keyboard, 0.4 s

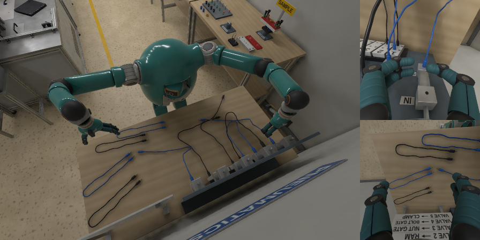R -356 719 289, 0 100 0, 92 0 40, 126, tips 0 -75 146, 12 74 147, -12 74 147. L 453 714 319, 7 99 -10, 87 -2 50, 21, tips 0 20 130, 12 -18 131, -12 -18 131. Base. Camera 974, 2 88 47, 100 -2 0

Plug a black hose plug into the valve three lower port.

L> a83 r30 w34 q15 l1 x1 thumb 0 -1 1
